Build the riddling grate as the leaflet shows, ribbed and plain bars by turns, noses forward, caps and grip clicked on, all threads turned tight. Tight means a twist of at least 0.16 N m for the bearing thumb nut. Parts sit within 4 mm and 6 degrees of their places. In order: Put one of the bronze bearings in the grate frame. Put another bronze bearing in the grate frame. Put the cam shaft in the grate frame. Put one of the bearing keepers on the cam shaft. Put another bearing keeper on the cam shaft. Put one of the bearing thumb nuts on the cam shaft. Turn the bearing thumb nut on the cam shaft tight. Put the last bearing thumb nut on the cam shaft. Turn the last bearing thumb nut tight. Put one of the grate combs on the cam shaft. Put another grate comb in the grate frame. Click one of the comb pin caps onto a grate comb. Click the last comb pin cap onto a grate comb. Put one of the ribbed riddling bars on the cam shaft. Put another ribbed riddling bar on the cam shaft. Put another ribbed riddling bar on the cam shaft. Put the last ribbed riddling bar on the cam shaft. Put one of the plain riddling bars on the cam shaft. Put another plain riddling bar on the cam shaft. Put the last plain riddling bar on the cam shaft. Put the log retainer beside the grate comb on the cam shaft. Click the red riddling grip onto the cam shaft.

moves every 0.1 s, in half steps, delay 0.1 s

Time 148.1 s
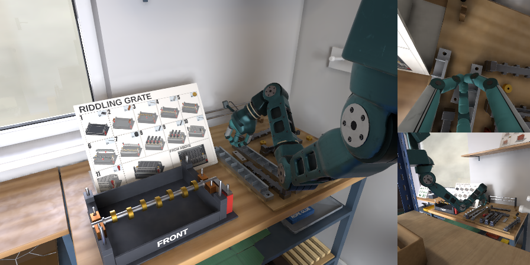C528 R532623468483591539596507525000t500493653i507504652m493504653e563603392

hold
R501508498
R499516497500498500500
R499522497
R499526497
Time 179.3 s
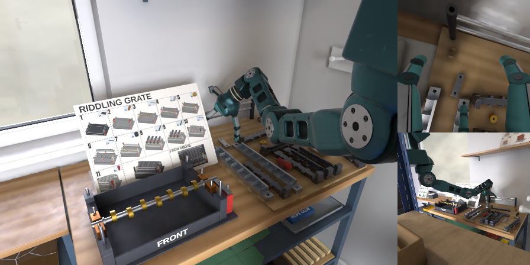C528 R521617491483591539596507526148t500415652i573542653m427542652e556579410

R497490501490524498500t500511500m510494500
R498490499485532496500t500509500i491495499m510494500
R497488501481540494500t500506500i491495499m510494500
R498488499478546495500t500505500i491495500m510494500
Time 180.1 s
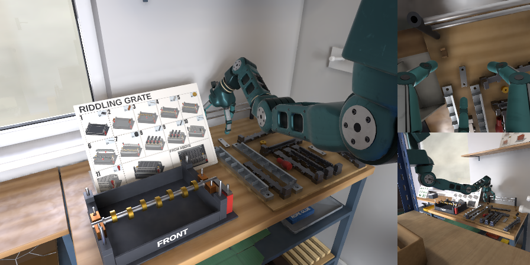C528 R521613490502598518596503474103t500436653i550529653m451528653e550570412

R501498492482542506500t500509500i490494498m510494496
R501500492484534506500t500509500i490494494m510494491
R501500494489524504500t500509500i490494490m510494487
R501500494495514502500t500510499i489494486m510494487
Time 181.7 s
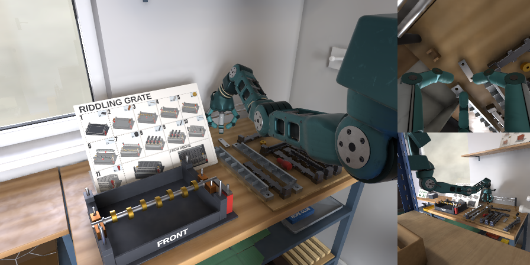C528 R521621487500600500580500440039t500471637i523513637m476514636e549576413

hold
R501500498
hold
hold
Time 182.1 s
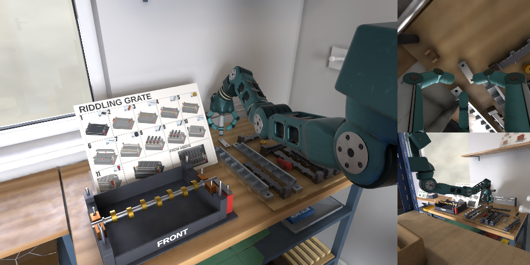C528 R521622487500600500580500440038t500473637i523514637m476514637e549577413

R500510500
R500520500
R501532498
R501538498
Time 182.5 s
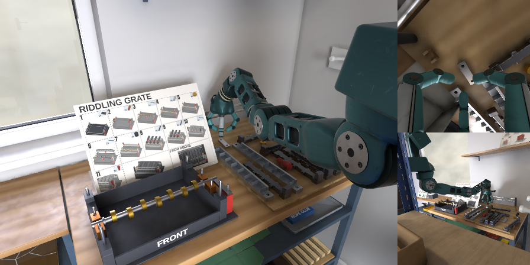C528 R521624487500600500580500440038t500473637i523514637m476514637e549578413

R501538498
R500534500
R500526500
R500518500
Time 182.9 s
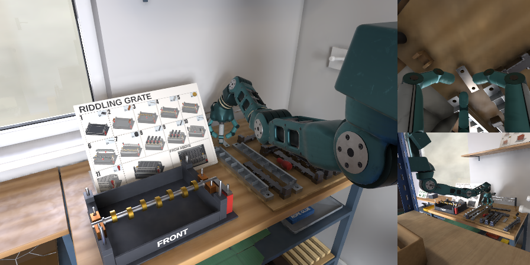C528 R521632487500600500580500440038t500473637i523514637m476514637e549580412

R500510500
hold
hold
hold
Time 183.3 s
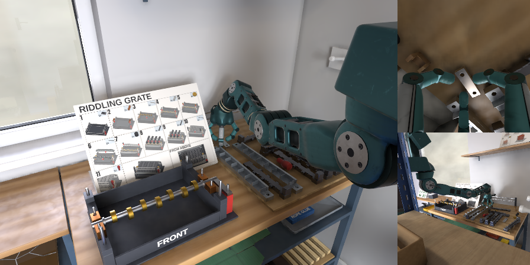C528 R521634487500600500580500440038t500473637i523514637m476514637e550581412

R500504500500498500500
R502508501
R502508501
R500508500
hold
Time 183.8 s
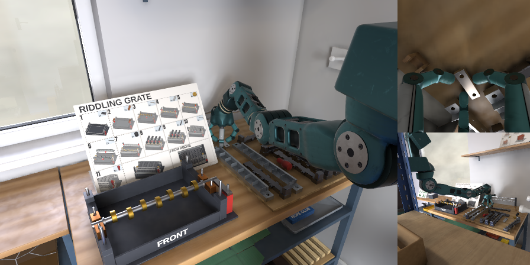C528 R521636487500600500581500441038t500473637i523514637m476514637e550580412

hold
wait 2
R500502500
R500504500
R500506500
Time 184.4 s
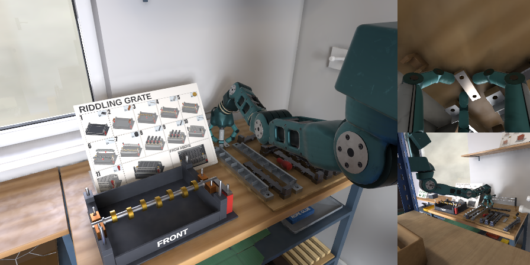C528 R521636487500600500581500441038t500473637i523514637m477514636e550580412

Rt500505500i496497500m504498500
hold
Rm504497500
Rt500503500i496498500m504497500
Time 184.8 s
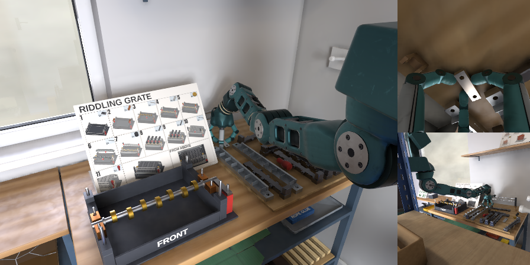C528 R521637487500600500581500441031t500477636i520512636m479512636e550580412

Rt500498500i501500500m504497500
R501506498m505497500
Rm505497500
R500506500t500503499i496497498m503498498
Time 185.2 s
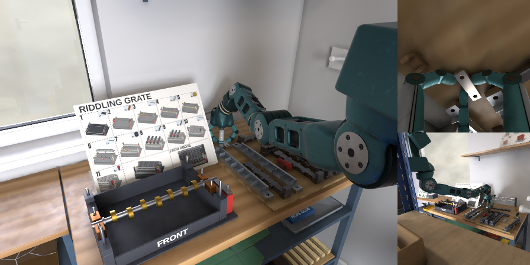C528 R521637487500600500581500441029t500476636i521512636m483510637e550580412

Rt500506497i492495496m505497496
Rt500508496i488493494m508496494
hold
hold
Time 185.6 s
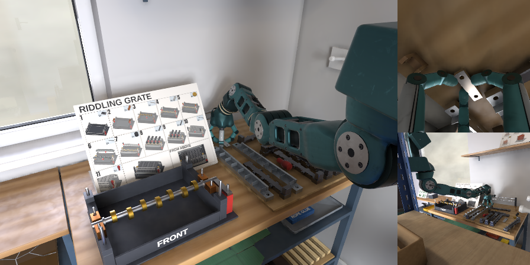C528 R521637487500600500581500441025t500480635i520512636m484509635e550580412

R500500500t500504498
R500490500i489494495e501492498
R500476500e501476498
R500458500e501462498
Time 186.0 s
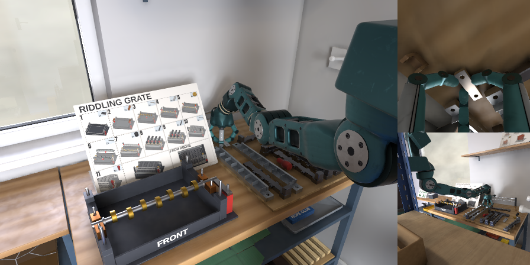C528 R521636487500600500581500441023t500481634i521512636m485509635e550580412

R500446500e500458500
R500448500e500462500
R500462500e500466500
R500468500e501466498
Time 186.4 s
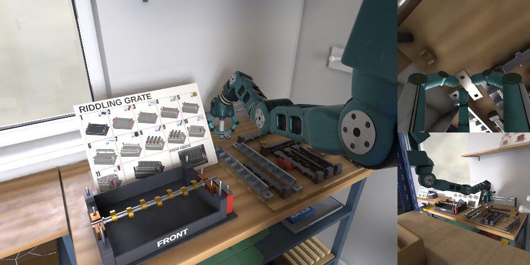C528 R521626487500600500581500441023t500481634i521512636m486508635e550572412

R500464500e501464498
R500460500e500462500
R500462500e500464500
R500466500e501466498
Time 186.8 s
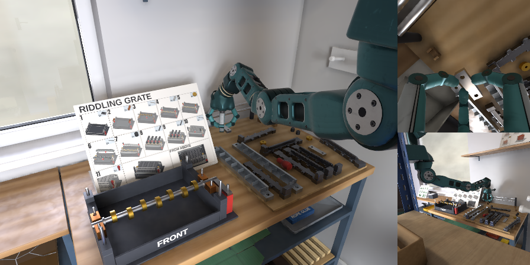C528 R521619487500600500581500441023t500481634i521512636m486508635e550565412

R500468500e501466498
R500464500e501464498
R500466500e501464498
R500466500e501464498
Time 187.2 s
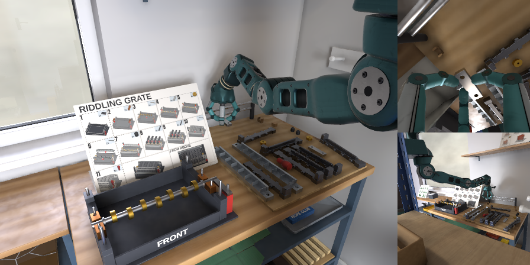C528 R521611487500600500581500441023t500481634i521512636m486508635e550558412

R501464498e501466498
R500462500e501464498
R500468500e501464498
R500478500e501466498
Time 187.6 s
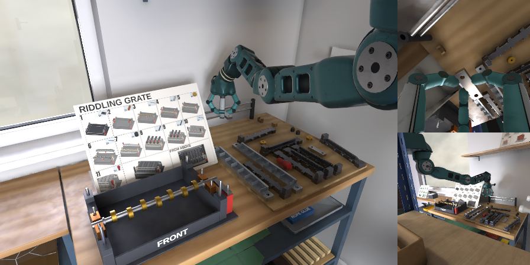C528 R521604487500600500581500441023t500481634i521512636m486508635e550550412

Re501480498
hold
hold
hold
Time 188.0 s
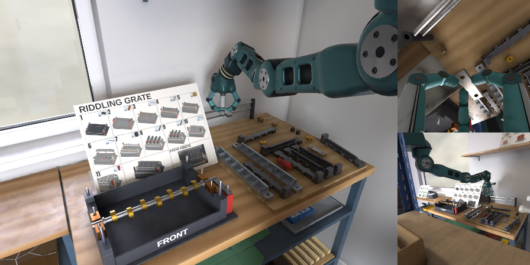C528 R521603487500600500581500441023t500481634i521512636m486508635e550546412

hold
R500492496
R497488488
R493488475
R492490464
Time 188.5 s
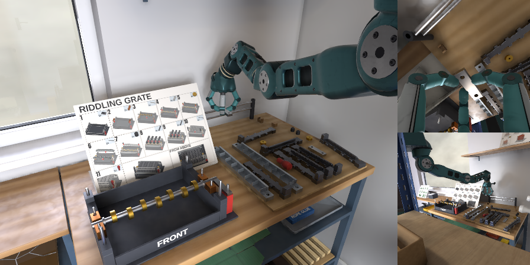C528 R521601486500600500581500441023t500481634i521512636m486508635e550548411

R488490442500498500500
R484492426500496500500
R480494411500496500500
R477494401498496499500
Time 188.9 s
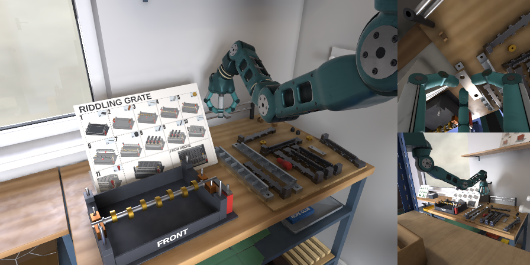C528 R519600475500600501581501442023t500481634i521512636m486508635e549562403

R475496396498496499500
R473498395498496499500
R473500395498496499500
R475500396498494499500
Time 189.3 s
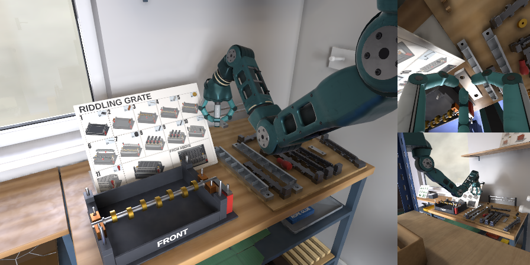C528 R514599454500600501583501444023t500481634i521512636m486508635e547576390

R475502396
R475506396498496499500
R475510396498496499500
R476514398498494499500
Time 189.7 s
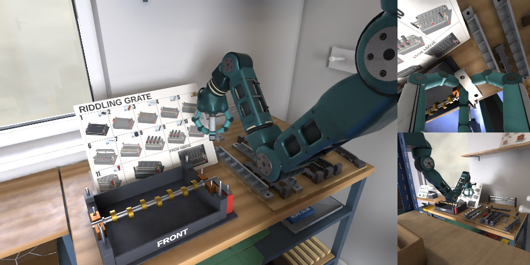C528 R508599432500600501585501447023t500481634i521512636m486508635e545585378

R476520403
R479528413498496499500
R482536431
R488540451
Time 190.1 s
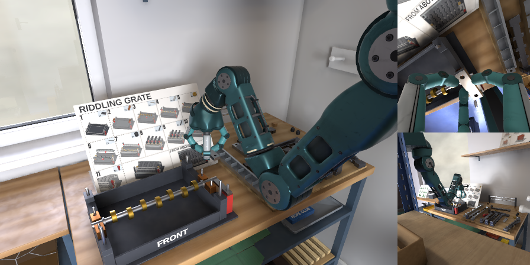C528 R504604412500600501586501449023t500481634i521512636m486508635e546592364

R494536473
R498528490497498501500
R501516498
hold
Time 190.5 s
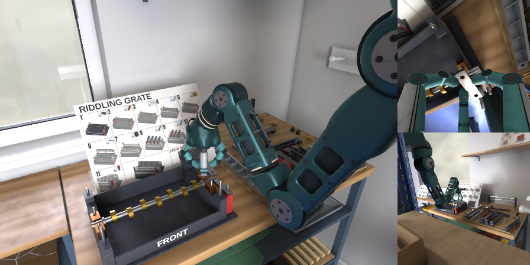C528 R502611405500600501587500450023t500481634i521512636m486508635e549596357

hold
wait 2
R499500502500502500500
R499502502
R498506499497504501500
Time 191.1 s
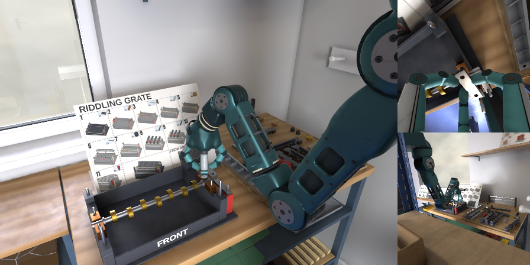C528 R502612406500600500587500450023t500481634i521512636m486508635e549596356

R496508498497506503500
R497508501497506503500
R497508501
R500508500
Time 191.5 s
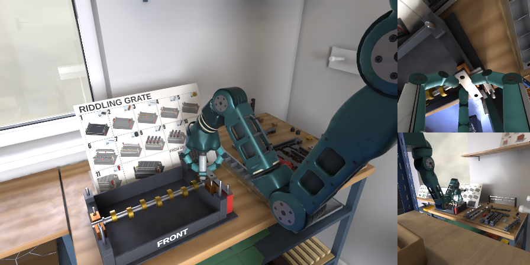C528 R501613405498600498585500447023t500482634i521512636m486508635e549596356

R500510500
R500510500
R500510500
R500510500
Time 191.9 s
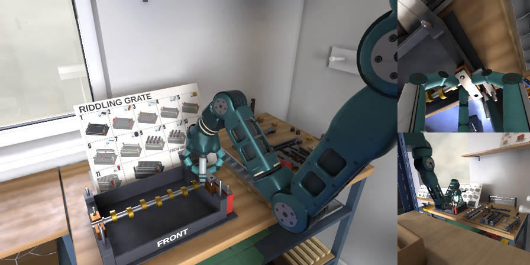C528 R501615405498600498585500447023t500482634i521512636m486508635e550596355

R499510502
R499510502
R499510502
R500510500
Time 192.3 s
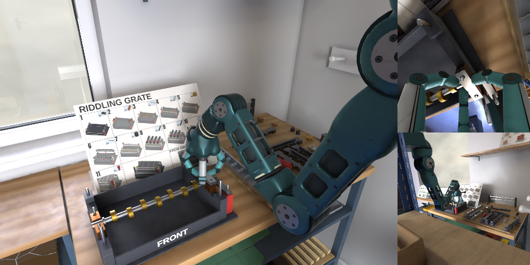C528 R501618405498600498585500447023t500482634i521512637m486508635e551597354

hold
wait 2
R499502502t500501499i490494494m504498497
Rt500495501i496498497m497501499
Rt500489504i503502500m490506502
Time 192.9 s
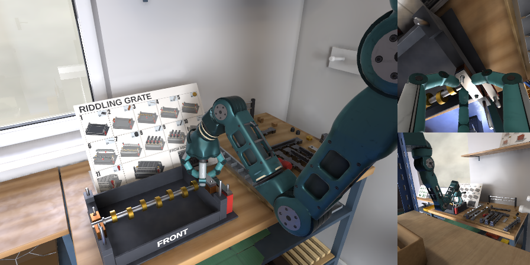C528 R501619405498600498585500447023t500482634i521512636m486508634e551597353

Rt500488502i506503500m488507502
Rt500490502i507504501m488507503
Rt500496500
R501492498t500499500i502501500m497502501
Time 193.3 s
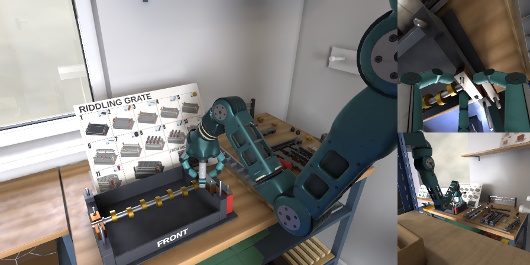C528 R501619406498600498585500447042t500470637i525515636m476514636e551597354

R501478498m501500500
R508464506502498501500t500500501m501500500
R523456518507490505500t500501500i496498498m504498498
R538458534514476508500i498499500m502499500
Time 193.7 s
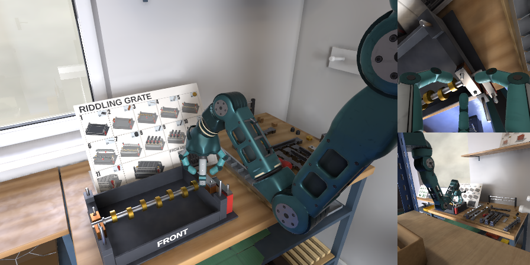C528 R502615406498600498585501447046t500469637i527516636m473516637e550596355

R552470551520460509500i498499499m503498499
R556482563525450507500t500502500i500500501m500500501
R551490568527444503500
R546494570529444499500t500501500
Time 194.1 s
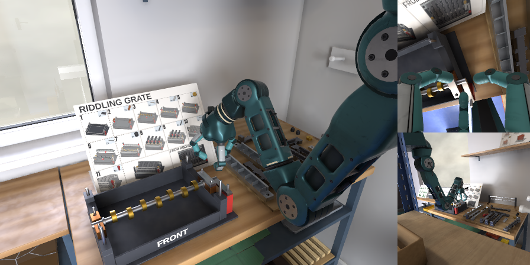C528 R511608416491599511595512471042t500470637i525514636m476514636e555596359

R543494573533444494500
R542496575536446492500
R540496574538450488500
R540498574539452486500
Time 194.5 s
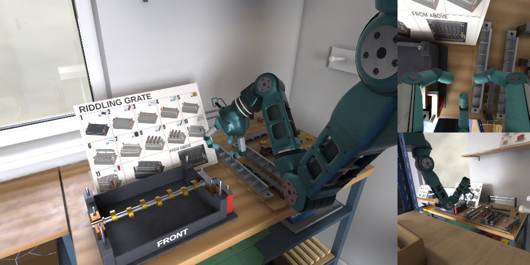C528 R520607431486595529598510514041t500471637i525515636m475514637e559594366

R540498574542454483500
R538498573542456479500
R536500572544458473500
R537500570543460471500
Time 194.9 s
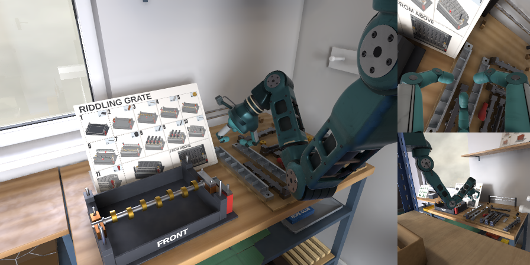C528 R529606447484585550588491546041t500471637i525514636m475514637e561592372

R540500569540462467500
R540498569538464462500
R541498567535466459500
R541500561530466454500
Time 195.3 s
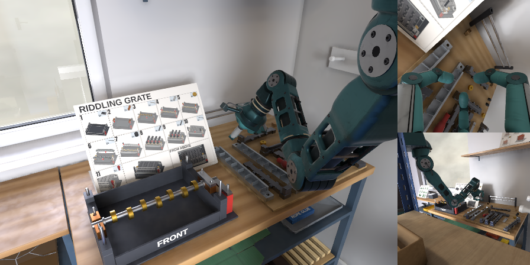C528 R537606462485572568567456560041t500471637i525514636m475514637e563589376

R543498558525466452500
R544498554518466449500
R545498548512466446500
R546500539507466444500
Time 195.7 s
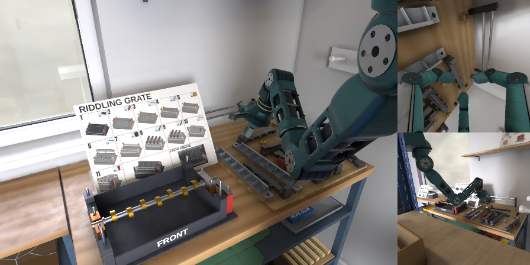C528 R546606475490563577531428562041t500471637i525514636m475514637e563586382

R548500531502468444500
R547498522498466445500
R548498516492466447500
R549500508487466449500
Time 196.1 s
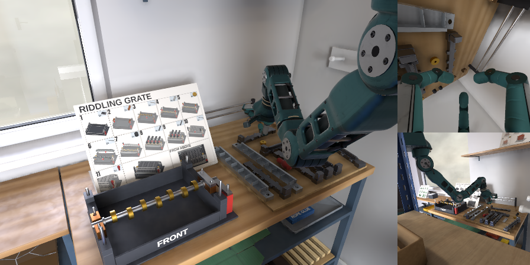C528 R556606482495564577485423563041t500471637i525514636m475514637e562581388

R549500502482464451500
R549500497476462455500
R546500494470462459500
R546500489466462462500
